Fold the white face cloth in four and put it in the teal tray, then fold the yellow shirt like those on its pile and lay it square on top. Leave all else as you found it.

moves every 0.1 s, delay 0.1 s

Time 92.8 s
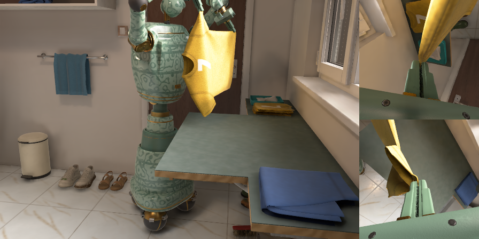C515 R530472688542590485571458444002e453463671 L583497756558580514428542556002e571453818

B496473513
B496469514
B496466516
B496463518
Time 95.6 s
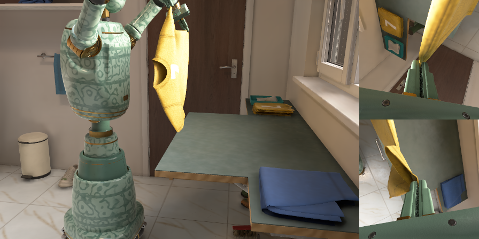C515 R495473612544590505588458481002e432463563 L513497696546580538411542519002e475453747

B497476512
B497479510
B498484508
B498488506
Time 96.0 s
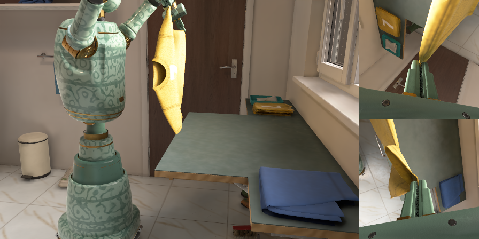C515 R493473605544590507589458484002e433463554 L509497690545580539411542516002e469453739

B499493504
hold
hold
hold
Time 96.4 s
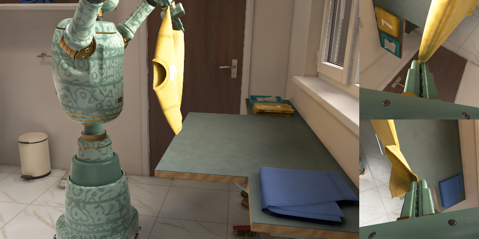C515 R493472603544590507589458485002e433463551 L507497688544580540411542515002e467453737

hold
hold
hold
hold
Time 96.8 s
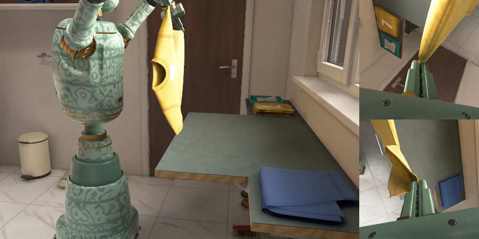C515 R493472603544590507589458485002e433463552 L507497688544580540410542515002e467453737

hold
hold
hold
hold
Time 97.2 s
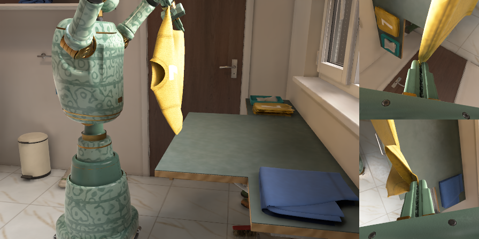C515 R493472603544590507589458485002e433463552 L507497688544580540410542515002e467453737

hold
hold
hold
hold
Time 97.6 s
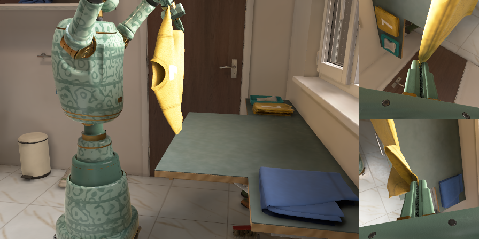C515 R493472603544590507589458485002e433463552 L507497688544580540410542515002e467453737

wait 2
R495501501 L495501501
R490502501 L489502502
R483504502 L482504502
R478506503 L477507503
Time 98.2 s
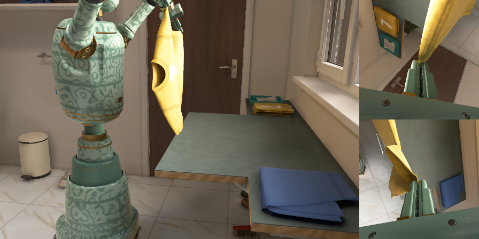C515 R491473604544590507589457485002e432463551 L505498689545580540411542515002e466452737

R478509503 L477510503500499500500
R480512503500499501500 L479512503
R484514502 L483514502500499501500
R487514502 L487515502
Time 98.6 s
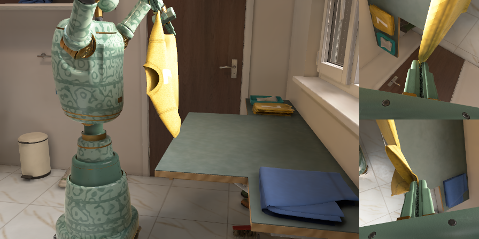C515 R482478605544590507589458485002e427464547 L496502690545580540411543515002e463450739

R489517502500500502500 L489518502499500502500
R491520502 L490520502499500503500
R492523501500500502500 L492522502499500503500e511510502
R493524501500499502500 L493524501499500502500
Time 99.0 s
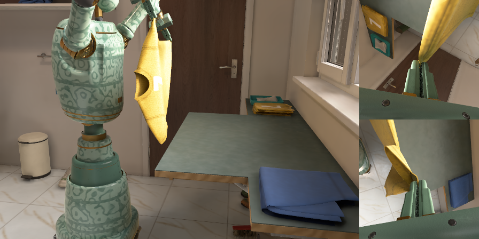C515 R478486606542590507590459485002e426467544 L491510691542581540409540514002e464451739

R494525501501499502500 L495526501499501502500
R496524501501500502500 L496525501499501502500
R497520500 L497520500
R499514500500500501500 L498513500499500501500
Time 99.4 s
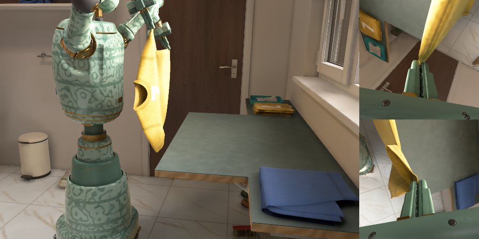C515 R476496606540591508591462485002e426472541 L489521691541583538409538515002e470456740

R499507500 L499507500
hold
R499500501
hold
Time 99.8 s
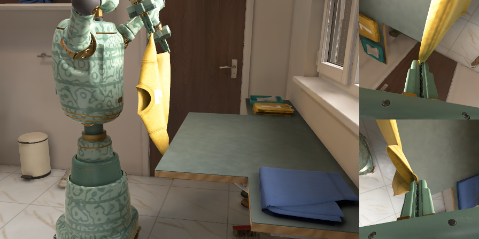C515 R476499606539592509591462485002e426474540 L489524691540584537408537515002e471457739

hold
hold
hold
hold
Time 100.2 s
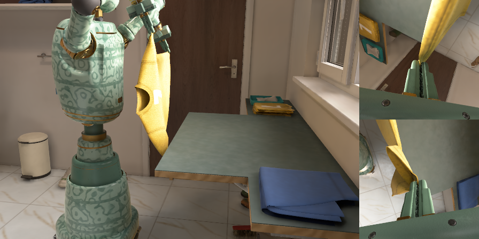C515 R476499606539592509591462485002e426474540 L489524691540584537408537515002e471457739

hold
hold
hold
hold
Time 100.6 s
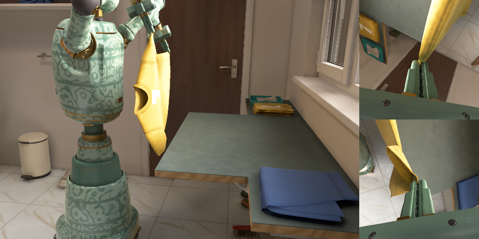C515 R476499606539592509591462485002e426474540 L489524691540584537408537515002e471457739

hold
hold
hold
hold
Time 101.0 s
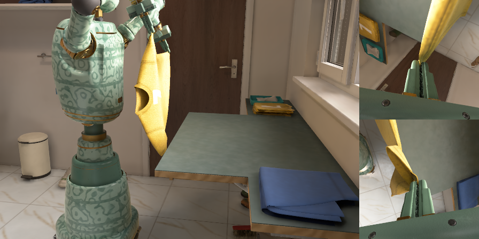C515 R476499606539592509591462485002e426474540 L489524691540584537408537515002e471457739

hold
hold
hold
hold
hold
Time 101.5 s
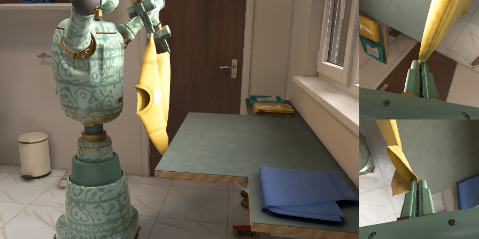C515 R476499606539592509591462485002e426474540 L489524691540584537408537515002e471457739

B502500500
B505500500
B509500500
B513500500
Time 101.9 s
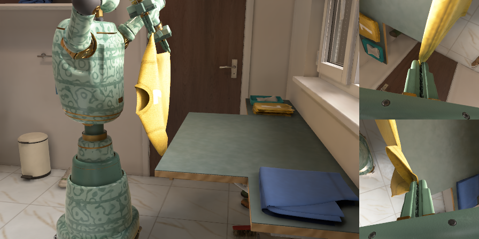C515 R477499606540591509591462485002e427474540 L490524691540584537408537515002e472457739

B516500501
B519500501
B522500501
B525500500
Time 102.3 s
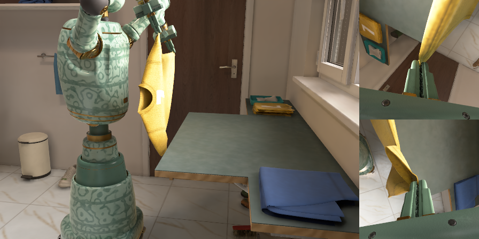C515 R484499605539591509591462485002e434474539 L497524690540584538408537514002e478457738

B527500500
B528500501
B529500501
B530499501
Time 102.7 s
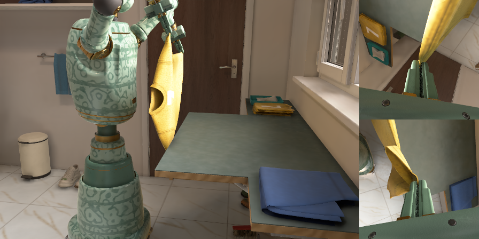C515 R496499603539592509591462485002e445474537 L509524688540584538408537514002e489457736

B531499501
B531500501
B530500501
B528500501
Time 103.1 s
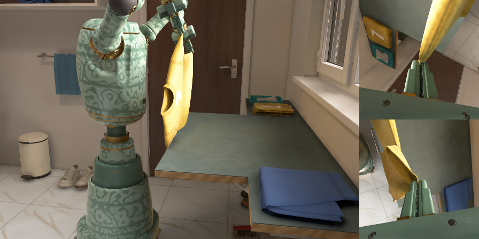C515 R509499601539592509591462486002e458474535 L522524686540584538408537514002e502457734

B527500501
B526500500
B523500500
B520500500
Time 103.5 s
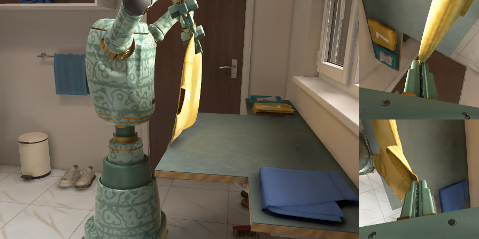C515 R520499599539592509591462486002e470474533 L533524684540584538408537514002e513457733

B517500501
B514500501
B510500500
B507500500
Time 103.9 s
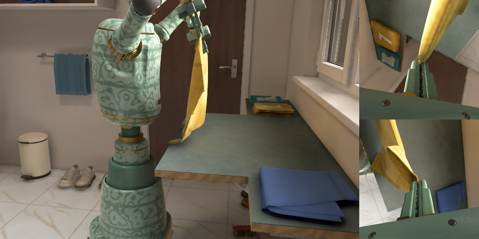C515 R526499598539592509591462486002e477474532 L539524683540584538408537514002e520457732

hold
R498499500
hold
hold
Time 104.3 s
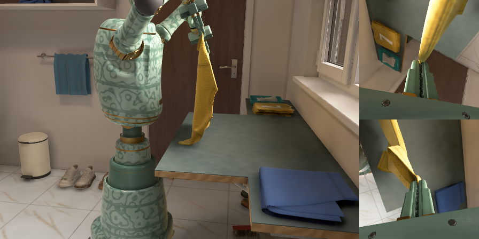C515 R528499598539592509591462486002e479474531 L540524683540584538408537514002e522457731

hold
hold
hold
hold
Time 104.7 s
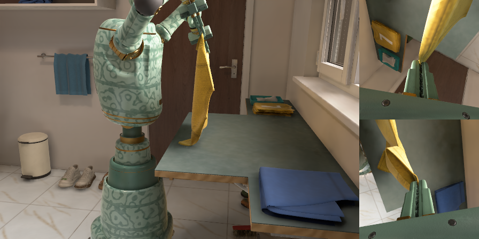C515 R528499598539592509591462486002e479474531 L540524683540584538408537514002e522457731

hold
hold
hold
hold
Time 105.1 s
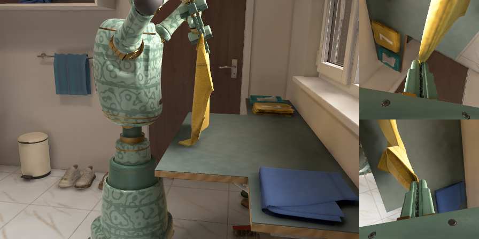C515 R528499598539592509591462486002e479474531 L540524683540584538408537514002e522457731

hold
hold
hold
hold
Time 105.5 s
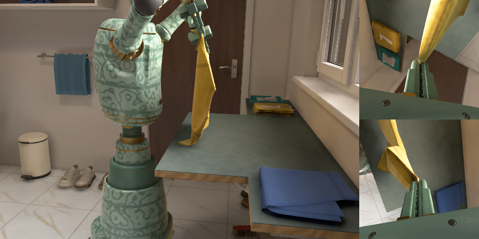C515 R528499598539592509591462486002e479474531 L540524683540584538408537514002e522457731

hold
hold
hold
hold
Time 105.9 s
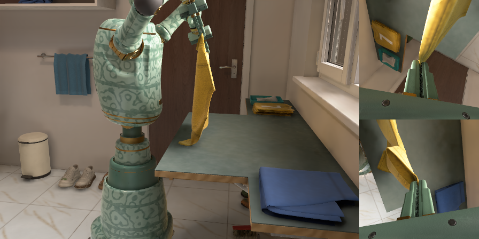C515 R528499598539592509591462486002e479474531 L540524683540584538408537514002e522457731

hold
hold
hold
hold
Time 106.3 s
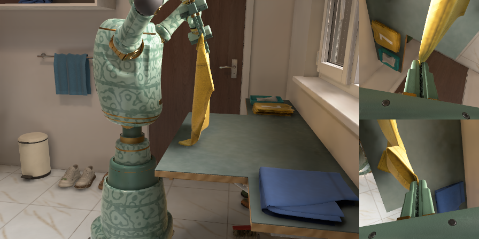C515 R528499598539592509591462486002e479474531 L540524683540584538408537514002e522457731

hold
hold
hold
hold
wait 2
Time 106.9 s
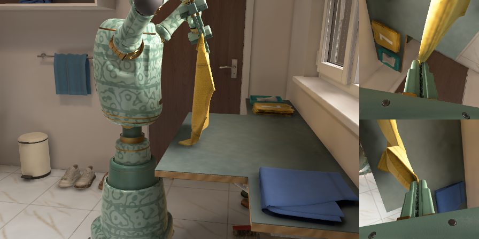C515 R528499598539592509591462486002e479474531 L540524683540584538408537514002e522457731

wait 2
R503503500 L503503500
R507507499 L507507499
R511511498 L512512498
R515515498 L516515497
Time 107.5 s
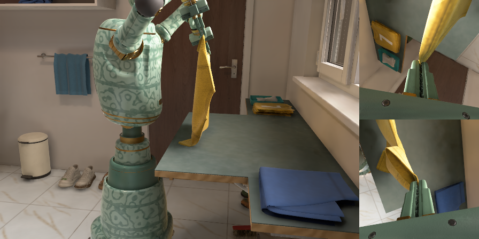C515 R530501598539592509592462486002e480475531 L542526683540584538408537514002e523458731

R519518498 L519518497499501500500
R522521497 L522521497
R522522497 L523522497
R522522497 L522522496499500500500
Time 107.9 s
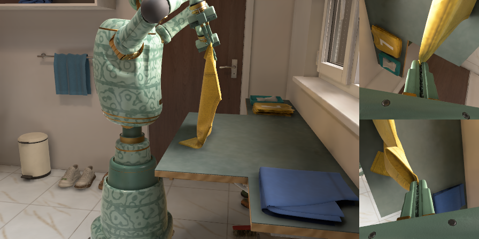C515 R538509597539592509592462486002e484480531 L551534681539584537408537514002e529465730

R522521497 L522522496
R522522497 L523523496499501499500
R522522497 L523523496e515528499
R523522497 L523522496499501500500e513527500
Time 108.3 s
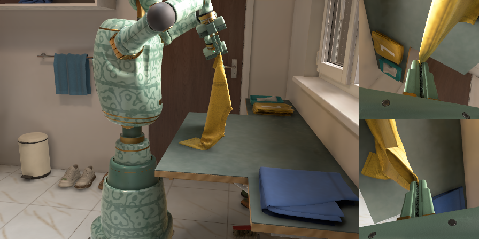C515 R548519595539592509592462486002e489486531 L561544680540584537408537514002e536475729

R522522497 L523522496
R522522497 L523522496499500500500
R522521497 L522521496
R521521497 L522521497499501499500
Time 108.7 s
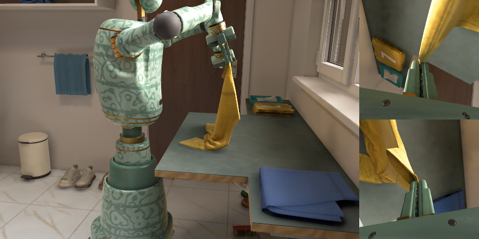C515 R557528594539592509592462486002e494493532 L571553678539585536408537514002e541485727

R520519497 L520520497
R517516498 L517517497
R513512499 L513512497499500500500
R508509499 L508508498
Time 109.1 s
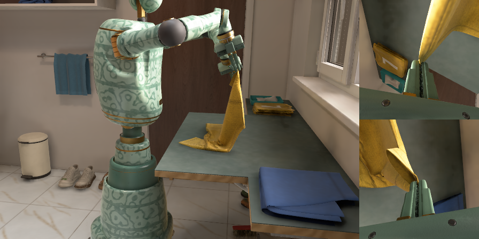C515 R566536593539592509592462486002e498499534 L579562677540585535408537514002e543494726

R504504499 L504504499
hold
hold
hold
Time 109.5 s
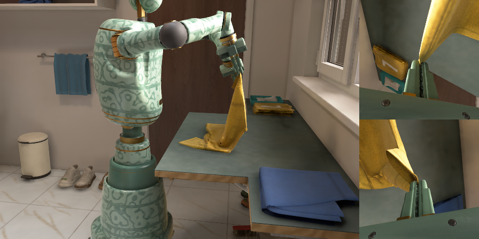C515 R567538592539592509591462486002e499500534 L581563677540585535408537514002e544497725

hold
hold
hold
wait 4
R502501501 L502501501
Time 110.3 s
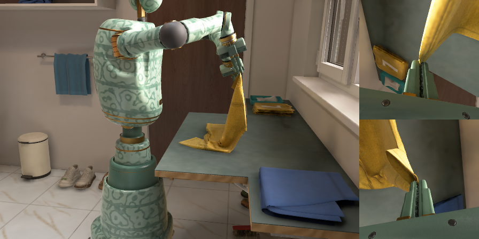C515 R567538592539592509591462486002e499500534 L581563677540585535408537514002e544496725

R506503503500501499500 L506504503499500499500
R510507505 L510507504
R514509506499500498500 L514509505499501499500
R517511506499500498500 L517512506499501498500
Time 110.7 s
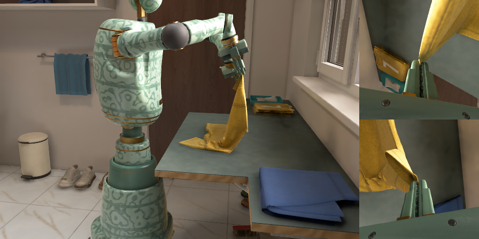C515 R571540594540591508591461485002e501501536 L584565678541585534409538514002e544498726

R520513507499500498500 L520514507499500497500
R522515508499500497500 L522515507499500497500
R522516508499500497500 L522515507498501498500
R522515507499501497500 L522516507498501497500
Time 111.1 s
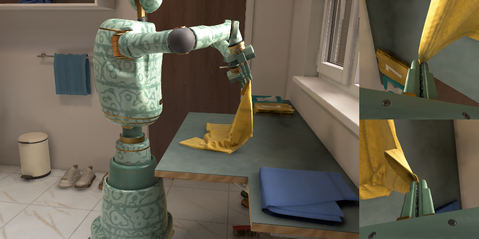C515 R579546597543590507590458486002e506505540 L593572681543584533410541514002e545505728

R522515507498501497500 L522516506
R522516507 L522516506499500497500
R522516506499500497500 L522516505498500497500
R522516505499500497500 L522516505498501497500
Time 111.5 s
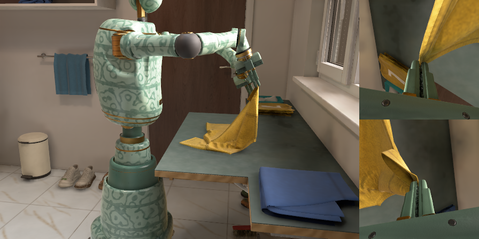C515 R589553599545589504589456486002e512509546 L602579684546583531411544514002e545511728

R522516505499500496500 L522516504498501497500
R522516505500500496500 L522516504497501497500
R522516505500500496500 L522517504497501497500
R522517505500500497500 L522517504497501497500
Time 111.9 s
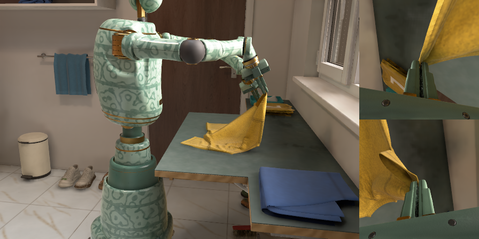C515 R599561601549587504586452486002e516515552 L612586686549582528413548513002e545518727

R522517505499500497500 L522517503498501497500
R522517504499500496500 L522517502498501496500
R520516503 L520516502498501496500
R518514503500500497500 L517514501497501497500
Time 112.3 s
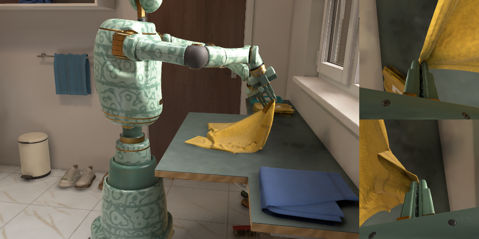C515 R608568603553585503584448487002e519520560 L621594687553581525415551513002e545524723

R515511502500500497500 L515511501498501498500
R511508502 L512509501499501498500
R507505501500500498500 L508506501
R503503500 L503502500499500499500
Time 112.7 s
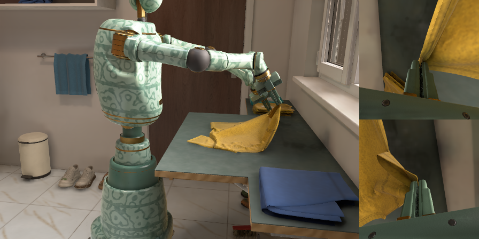C515 R614573604555583503583446487002e521523566 L627599688555580523417554513002e545529718

hold
L500499500
hold
hold
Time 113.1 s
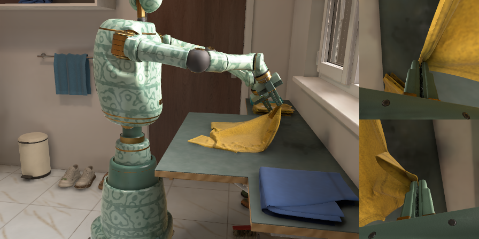C515 R615573604556583503582445486002e522524566 L628599688556580522417554512002e544529718

L499499500
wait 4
R500503500 L499503500
R500508500 L499508499
R499513500 L499513499499501500500
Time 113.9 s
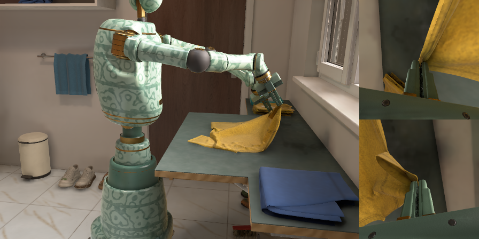C515 R615574604556583503582445486002e522524567 L628600688556580522417554512002e544530718

R498514500e499504501 L498515499
R495514500 L496513499499501500500
R492512500 L494509498499501500500
R484510501499500500500 L489505500498501500500
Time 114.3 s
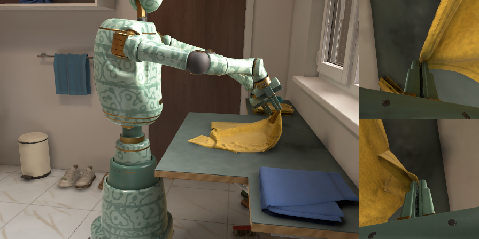C515 R614580604556583503582445486002e521526567 L627605687556580521417554513002e543533716

R477507502 L485501501
R472506503 L482500502498501500500
R470507503499501501500 L482501502
R472509503 L484501502499501500500
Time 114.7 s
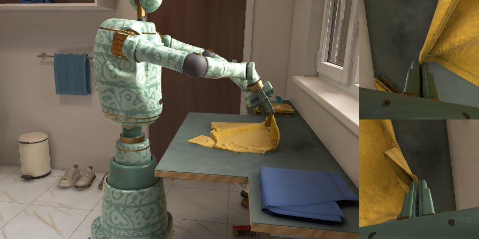C515 R606583605556583502582445487002e518528560 L622607687556581518417555513002e543532722

R475510503499500500500 L486502501499501500500e499496512
R477512503 L487502501498501500500
R477514503 L488502501
R477515503499501500500 L489502500499500500500
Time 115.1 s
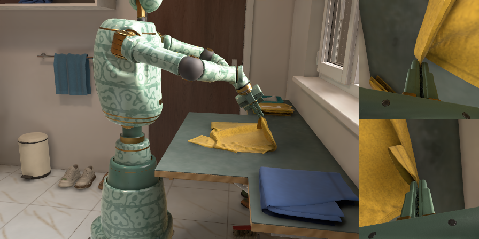C515 R595588606556583500582444487002e514530555 L616608688557581516418555513002e542531729

R478515503499501499500e495506494 L489503501499500500500
R480516503 L490504501499501499500
R481517503 L490504501499501499500
R481518502499500500500 L490504501
